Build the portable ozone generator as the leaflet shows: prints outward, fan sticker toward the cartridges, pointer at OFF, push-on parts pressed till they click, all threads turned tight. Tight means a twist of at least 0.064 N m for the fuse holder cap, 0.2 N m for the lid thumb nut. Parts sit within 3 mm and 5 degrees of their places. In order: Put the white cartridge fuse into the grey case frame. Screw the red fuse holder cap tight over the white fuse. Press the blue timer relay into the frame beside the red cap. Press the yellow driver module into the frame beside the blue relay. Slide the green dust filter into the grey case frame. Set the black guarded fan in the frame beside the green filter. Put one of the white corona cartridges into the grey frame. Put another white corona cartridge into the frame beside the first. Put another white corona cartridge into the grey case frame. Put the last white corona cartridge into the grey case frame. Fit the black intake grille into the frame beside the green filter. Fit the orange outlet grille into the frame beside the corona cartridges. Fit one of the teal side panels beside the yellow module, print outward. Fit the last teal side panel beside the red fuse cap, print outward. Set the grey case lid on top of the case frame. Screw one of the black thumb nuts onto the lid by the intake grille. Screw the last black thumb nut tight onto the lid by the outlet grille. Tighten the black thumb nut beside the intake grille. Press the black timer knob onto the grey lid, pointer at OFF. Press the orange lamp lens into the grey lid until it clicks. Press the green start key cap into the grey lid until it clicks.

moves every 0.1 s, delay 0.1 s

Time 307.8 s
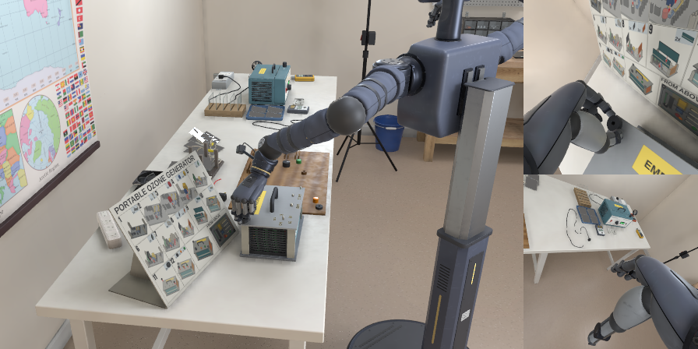C524 R677584794500600500439500579096t515488623i521606624m504606625r487607622l472604602e755559732 L490688598500600500564500576010t515472624i516438625m506456572r490460564l479460557e555599567

L500500500500533500500i502513496m500500497r500500497l500500498
L500500500500545500500m500500497r500500497l500500498
L500500499500551500500
L500500499501552500500i502514496m500500497r500499497l500499498
L500500499501549500500
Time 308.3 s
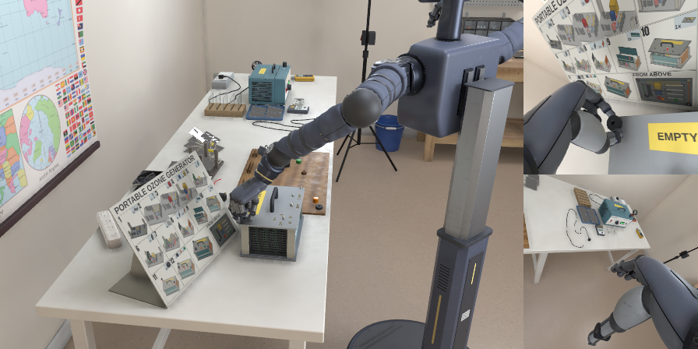C524 R677584794500600500439500579096t515488623i521606624m504606625r487607622l472604602e755559732 L490688598501600499598500522010t516471624i515437625m506456568r490460560l479460554e564591563

L500500499500545501500
L499500499500542501500t499487497m500500497r500499498l500499498
L499500499500542500500
L499500499501544500500
L500501499501548499500t499486496m500499499r499499499
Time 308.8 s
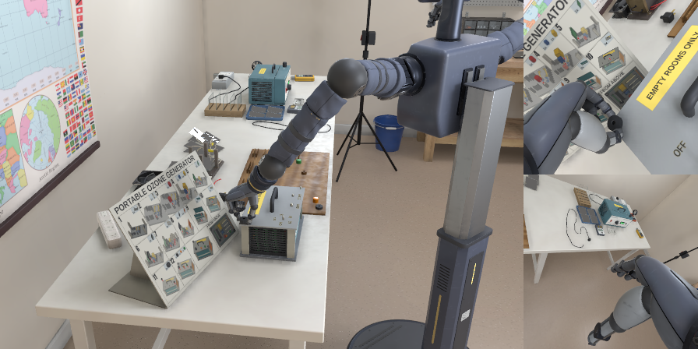C524 R677584794500600500439500579096t515488623i521606624m504606625r487607622l472604602e755559732 L490688598499600499581500442010t516472624i515438625m506456564r490458557l478458552e553576572

L500501499500551499500
L500501499500552500500
L500501498500552500500
L499501498499553499500
L499501498499553499500
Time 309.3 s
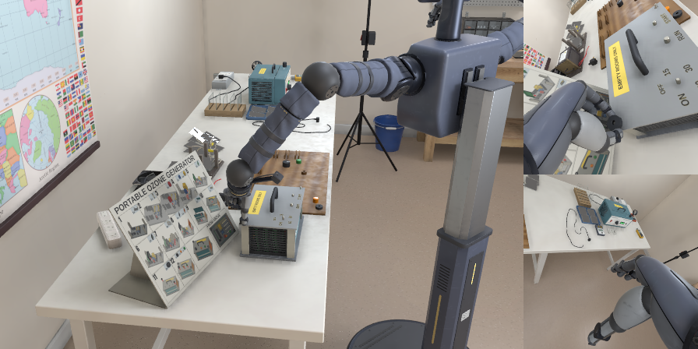C524 R677584794500600500439500579096t515488623i521606624m504606625r487607622l472604602e755559732 L490688598499600501502501400010t515471624i515437625m506455563r490458556l478458551e539582581

L499501499499552500500
L499501499499552500500
L499501498499553500500
L499501498499553500500
L498501499499552500500
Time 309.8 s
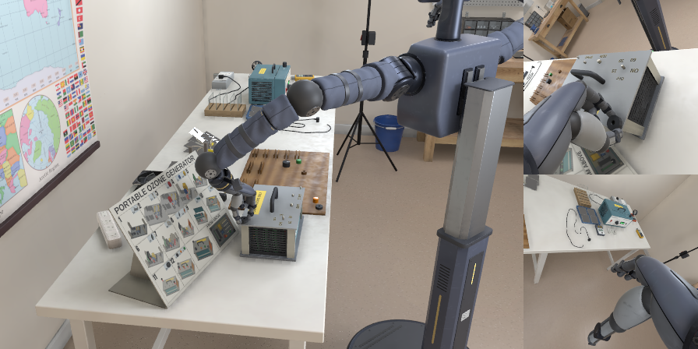C524 R677584794500600500439500579096t515488623i521606624m504606625r487607622l472604602e755559732 L490688598500600501418501443010t515471624i515437626m506455563r490458556l478458551e531595589

L498501499499552501500
L498501499499553501500
L498501499500553501500
L498501499500552500500
L498502499500552501500
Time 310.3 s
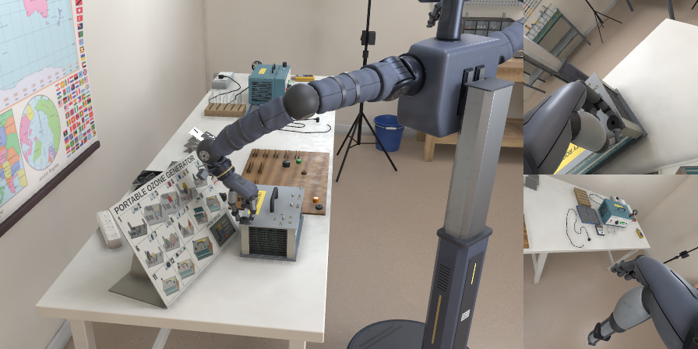C524 R677584794500600500439500579096t515488623i521606624m504606625r487607622l472604602e755559732 L490688598500600500407500536010t514471624i515437626m506455563r490458556l478458551e529597591

L499502499500552501500
L499501500500552501500
L499501500500552500500e511482488
L499501500500552500500
L499501500500552501500
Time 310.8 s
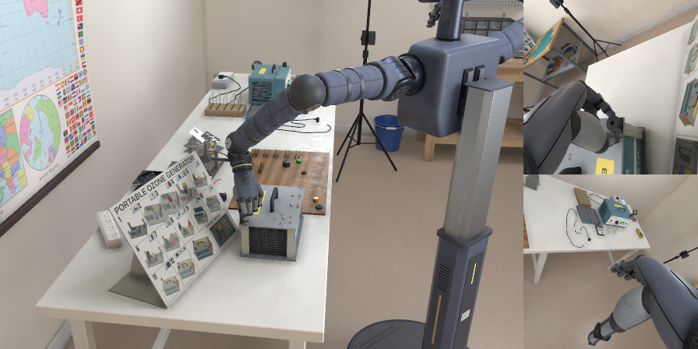C524 R677584794500600500439500579096t515488623i521606624m504606625r487607622l472604602e755559732 L490688598500600500478500597010t514471624i515437625m506455563r490458556l478458551e533589586

L499501499500552501500e515476488
L500501500500544500500
L500501500500533500500
L499501500500520500500
hold
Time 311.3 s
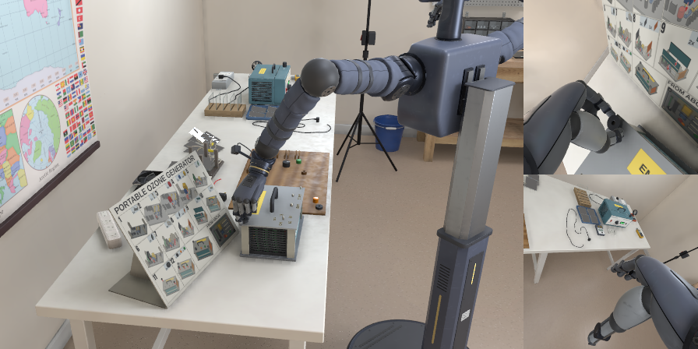C524 R677584794500600500439500579096t515488623i521606624m504606625r487607622l472604602e755559732 L490688598500600500558500582010t518471624i515437626m506455563r490458556l478458551e540578581

Lt496487496r500499500
hold
Lt495489497i502512496
L499501500500501500500t498495499i501505499
Lt500501500i500499500r500501500
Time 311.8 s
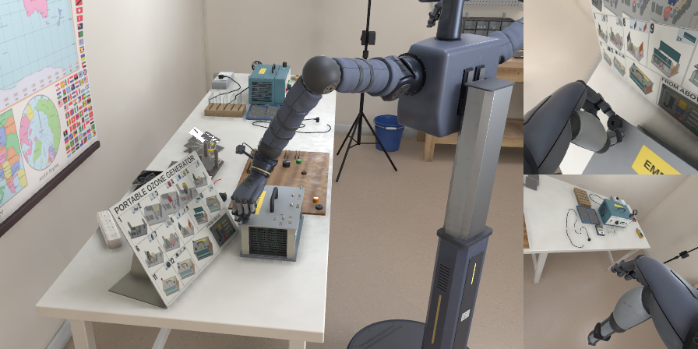C524 R677584794500600500439500579096t515488623i521606624m504606625r487607622l472604602e755559732 L490688598500600500563500578011t518471624i515437626m506455563r490457556l478458551e540577581

L499501500500494500500t501502500i500498500
L499501500500483500500t500503500i500497500
L499501500500470500500t500504500i500496500
L500501500499460500500t499506500i500494500m500502503r500501502l501502502
L500501500499454500500t498506500m500501506r500501506l501503503
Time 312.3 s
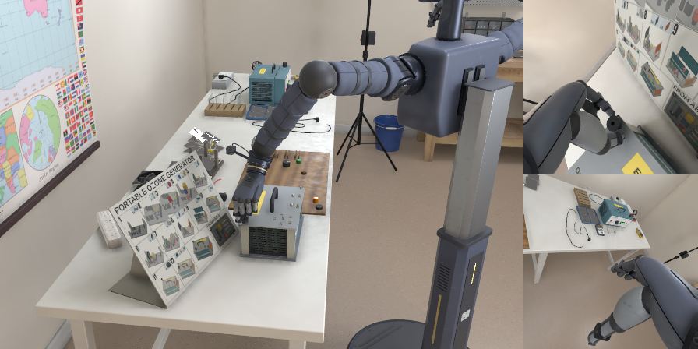C524 R677584794500600500439500579096t515488623i521606624m504606625r487607622l472604602e755559732 L490688598500600501536499593017t517475624i515432626m506455563r490458556l478458551e538580582

L500501500500453500500t498505500m500502508r500501506l500502505
L500501500500453499500t498504500m500500506l500501504
L500501500500452499500m500500505r500500502
L500501500500452499500m500500502r500500502l501500502
L500500500499454500500m500500502r500500502
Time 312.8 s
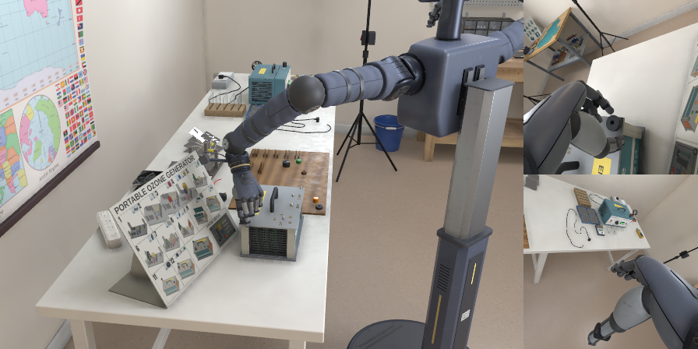C524 R677584794500600500439500579096t515488623i521606624m504606625r487607622l472604602e755559732 L490688598500600501452499588024t514481624i515428626m506457572r490459563l478461557e532591587

L500500500499461500500t501497501m500499502r500500502l501500502
L500500500500471500500r500500502l500500502
L501500501501484500500t501496500
L502500503501494499500i498502499
hold
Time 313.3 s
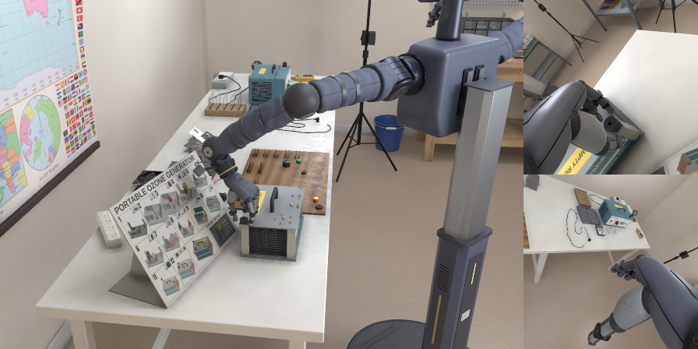C524 R677584794500600500439500579096t515488623i521606624m504606625r487607622l472604602e755559732 L490688597500600500414500550021t515478625i516428626m506456574r490459566l479461559e530596590

hold
L503499507
L504499510
Li497501500
hold
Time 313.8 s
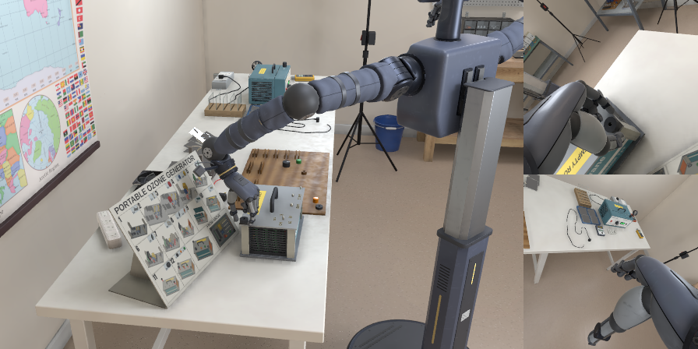C524 R676584793500600500438500579096t515488623i521606624m504606625r487607622l472604602e755559732 L490689597500600499413501550020t515477624i517428625m506456575r490459566l479461559e529597590

hold
hold
Lt500496500i497505499
Lt500489500i499512499
Lt500496500i499506499
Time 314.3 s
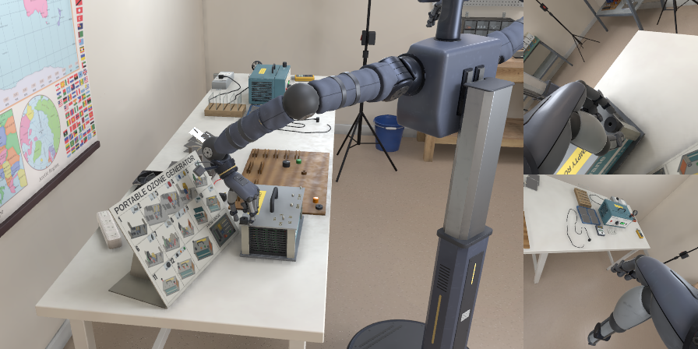C524 R676584793500600500439500579096t515488623i521606624m504606625r487607622l472604602e755559732 L490688597500600499414501550018t515476624i517429626m506456575r490459566l479461559e529597590

Lt501490498i500513497m500500498r500500499l500500499
Lt502478492i502526491m500500497r500500497l501499498
Lt504464484i504539482m500500497l501500497
Lt504463482i504541479m500500497r500500497l501499497
Lt504463482i503539479m500500497r500500497
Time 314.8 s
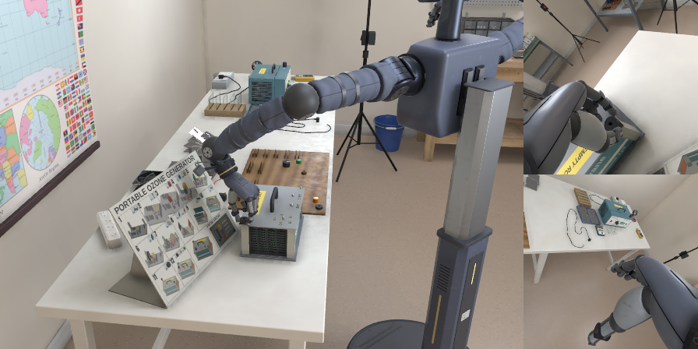C524 R676584793500600500439500579096t515488623i521606624m504606625r487607622l472604602e755559732 L490689597500600498413501550008t516469623i519436625m506456572r490459563l479461557e529597591

Li504533482m500500497r500500497l501500498
Lt501466483m500500497r500500497l500500498
Lt500466483m500500497l500500498
Lt498466483m500500497r500499497l500500498
Lm500500497l500499498
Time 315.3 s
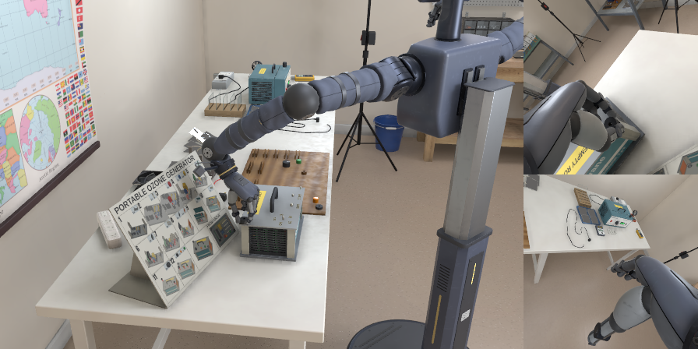C524 R676584793500600500439500579096t515488623i521606624m504606625r487607622l472604602e755559732 L490689597500600499413501549003t521466623i517440624m507456567r490459559l479460554e529597591

hold
Lt497466483m500499497r499499498l500499499
hold
hold
L504499510501516500500t496466483r500499499l500499499
L504499510501531500500
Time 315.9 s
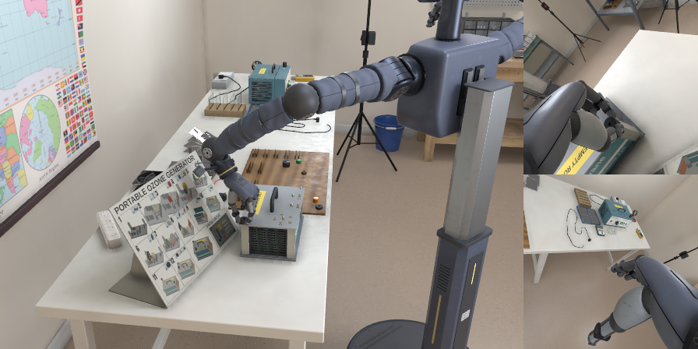C524 R676584793500600500439500579096t515488623i521606624m504606625r487607622l472604602e755559732 L490689597500600499413501549004t521466623i517440624m507455563r490458556l478459552e529597591

L504499510501538500500t500467483
L506499512502538499500
L506498512502538499500t496478488i505530484
L504499512501539500500t496485492i505526485e508491490
L503499512501539500500t495487493i505526486e509490490
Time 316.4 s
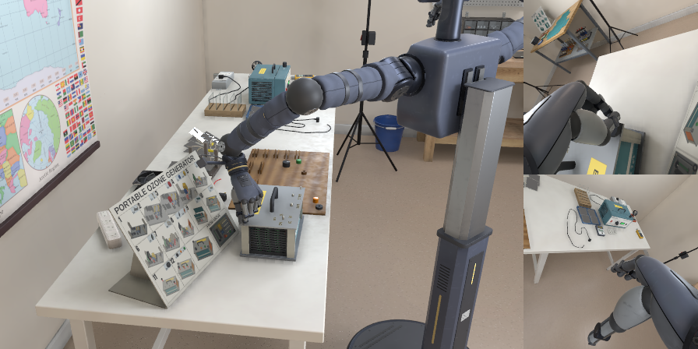C524 R676584793500600500438500579096t515488623i521606624m504606625r487607622l472604602e755559732 L490689596500600499457501590000t525448616i517447622m507455563r490457556l478458551e532591587

L502499512501536500500t489522510i498493503m500501512r500503510l501503509e509487491
L502499512501523499500t490523510i499493504e504490497
L502500511501510499500t489523509i498493503e501498499
Lt487528510i500498501m499500502r500500502l500500502
Lt485532510i500501499m499500500r500500501
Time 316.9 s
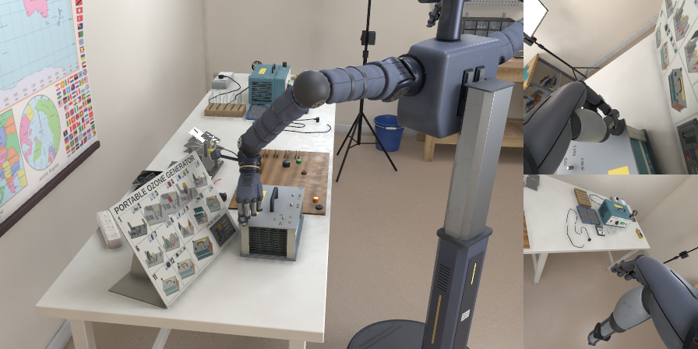C524 R677584793500600500439500579096t515488623i521606624m504606625r487607622l472604602e755559732 L490688596500600499502501600000t525444616i515439627m507456574r490460565l479461559e535587584

Lt484537510
Lt483541509
Lt481544508i500502499
Lt481548507
L501498504500500500500t482548506
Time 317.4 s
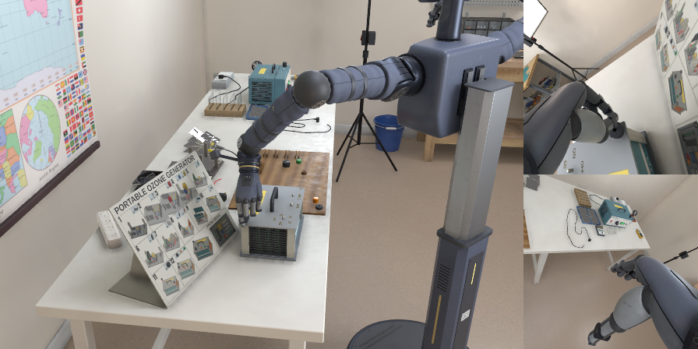C524 R677584793500600500439500579096t515488623i521606624m504606625r487607622l472604602e755559732 L490688595500600498502502600000t520447618i515439626m506456574r490460566l479461559e536587584

Lt482547506
hold
hold
L505502515t488538502
hold
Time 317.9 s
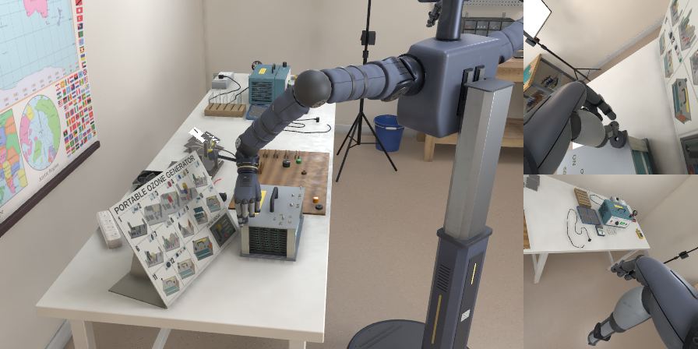C524 R676584793500600500438500579096t515488623i521606624m504606625r487607622l472604602e755559732 L489687592499600497500503600000t514459622i516441625m506456574r490460566l479461559e536586583

Lt489538502
hold
Lt490538503
Lt490539503
hold
Lt491539503
hold
Lt491545501i499494500
L504503516502504499500t492551499i499488500
L504503517502503499500t493550499
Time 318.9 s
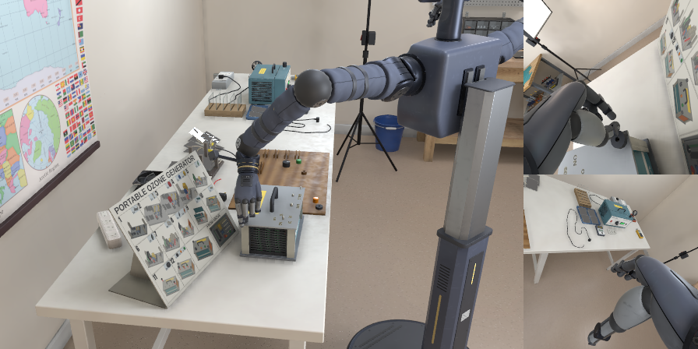C524 R677584793500600500439500579096t515488623i521606624m504606625r487607622l472604602e755559732 L489687592499600496500504600000t515460623i515439625m506456574r490460566l479461559e536586583

L504503519502498499500
L504504522503493499500t491548499
L503504524503490499500t492547500
L503504525503489499500t493547500
L502505524503488499500t494547501
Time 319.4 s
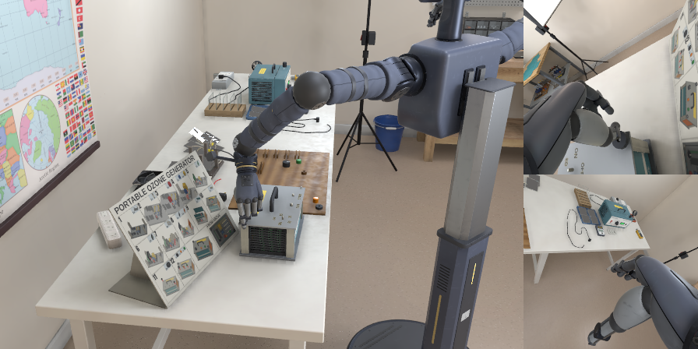C524 R677584792500600500438500579096t515488623i521606624m504606625r487607622l472604602e755559732 L490687593500600497486503599003t516461621i515429625m506456574r490460566l479461559e535587584

L501505524503487500500t493547501
L500505523503486500500t492546501
L499505522503486499500t490545501
L498505521503486499500t488543501
L497505521503486500500t490542502
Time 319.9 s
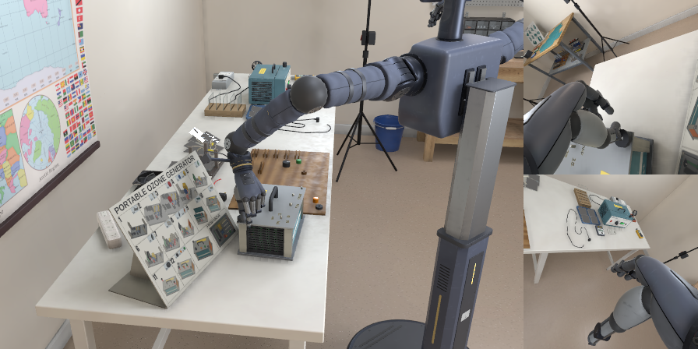C524 R678584793500600500439500579096t515488623i521606624m504606625r487607622l472604602e755559732 L492687595500600498458502591004t517462620i515429625m506456574r490460566l479461559e533591586

L497505521503485501500t491541502
L496505519503485501500
L496505509501484499500t506516501
R496500500 L498502501501484499500t507486501
R498499497 L502501498501484500500t506479501
